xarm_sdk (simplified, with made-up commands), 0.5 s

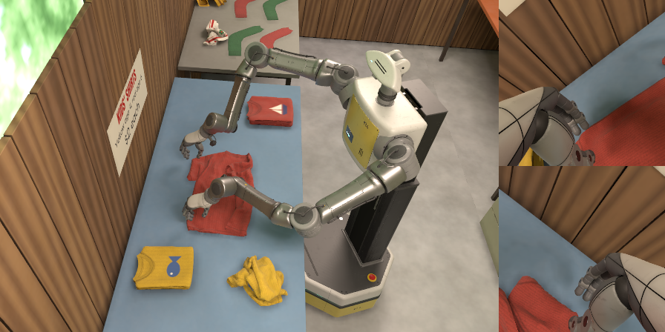R 726 -351 59, 0 0 -100, 95 -32 0, 32, tips 15 27 134, 25 75 135, 7 75 135, -11 75 131. L 775 -16 67, -1 1 -100, -94 34 1, 32, tips 15 -27 134, 25 -75 136, 7 -75 135, -11 -76 131. Base. Camera 946 1076 1590, -22 -63 -74, -96 29 4
right.set_servo_cartesian([726.0, -350.9, 59.3, 179.9, 0.1, 71.1])
right.set_gripper_position(262)
right.move_thumb(14.6, 26.7, 134.2)
right.move_index(24.8, 74.6, 135.0)
right.move_middle(6.7, 75.1, 135.3)
right.move_ring(-11.3, 75.3, 131.0)
left.set_servo_cartesian([774.7, -16.2, 66.7, 179.2, 0.1, -110.1])
left.set_gripper_position(259)
left.move_thumb(14.7, -26.9, 133.9)
left.move_index(24.5, -74.8, 135.7)
left.move_middle(6.6, -74.5, 135.2)
left.move_ring(-11.0, -75.6, 131.5)
base.move(0.0, 0.0, 0.0)

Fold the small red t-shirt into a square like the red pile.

right.set_servo_cartesian([725.3, -351.2, 51.9, 180.0, 0.1, 70.2])
right.set_gripper_position(266)
right.move_thumb(14.4, 26.5, 134.2)
right.move_index(24.9, 74.6, 134.9)
right.move_ring(-11.4, 75.3, 131.1)
left.set_servo_cartesian([807.9, -9.9, 43.2, 179.7, 0.2, -110.1])
left.set_gripper_position(260)
left.move_thumb(14.5, -26.7, 134.7)
left.move_index(24.5, -75.0, 135.7)
left.move_middle(6.6, -75.1, 135.2)
